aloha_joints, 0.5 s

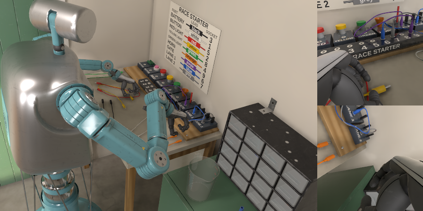R joints 50 32 -54 117 12 -103 35, 502 -199 134, 7 -42 -91, 99 16 0, 12, tips 18 28 107, 17 66 108, 6 44 75. L joints 18 50 -22 86 84 -40 5, 505 308 15, 0 -59 -81, -100 0 0, 12, tips 18 -28 106, 17 -66 108, 6 -43 74. Torso joints 317. Base. Camera -137 -1006 994, 44 69 -58, 87 -48 9
[0.313, 0.865, -0.377, 1.497, 1.460, -0.702, 0.092, 0.13, 0.018, -0.028, 0.106, 0.017, -0.066, 0.108, 0.006, -0.043, 0.074, 0.874, 0.559, -0.948, 2.044, 0.206, -1.792, 0.611, 0.12, 0.018, 0.028, 0.107, 0.017, 0.066, 0.108, 0.006, 0.044, 0.075, 0.317, 0.000, 0.000, 0.000]

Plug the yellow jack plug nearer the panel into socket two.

[0.318, 0.818, -0.399, 1.458, 1.438, -0.677, 0.069, 0.13, 0.017, -0.027, 0.106, 0.017, -0.066, 0.108, 0.006, -0.043, 0.074, 0.874, 0.558, -0.948, 2.043, 0.206, -1.791, 0.611, 0.12, 0.017, 0.027, 0.106, 0.017, 0.066, 0.108, 0.006, 0.044, 0.075, 0.317, 0.000, 0.000, 0.000]
